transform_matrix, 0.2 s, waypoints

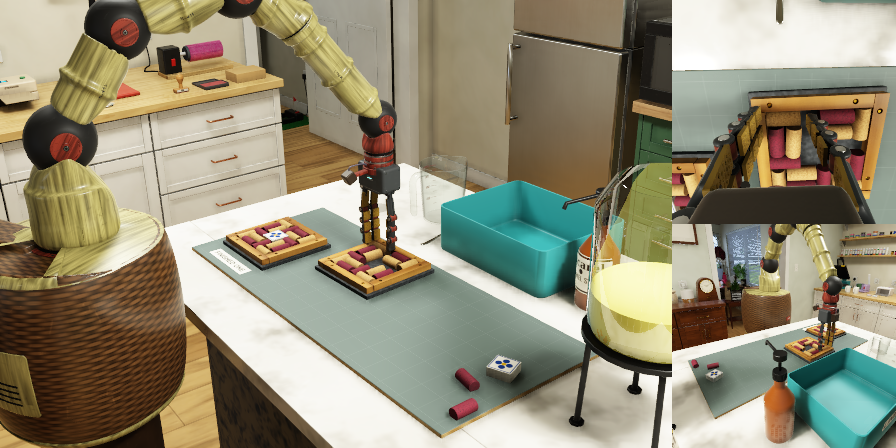R 582 -341 57, 0 0 -100, -37 -93 0, 56. Base. Camera -879 -1191 832, 76 51 -40, 54 -84 -5
matrix: 0.930 -0.369 0.002 0.582 -0.369 -0.930 0.001 -0.341 0.001 -0.002 -1.000 0.057; gripper: 0.056
base: 0.000 0.000 0.000

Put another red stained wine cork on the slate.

matrix: 0.930 -0.369 0.003 0.577 -0.369 -0.930 0.000 -0.346 0.003 -0.001 -1.000 0.068
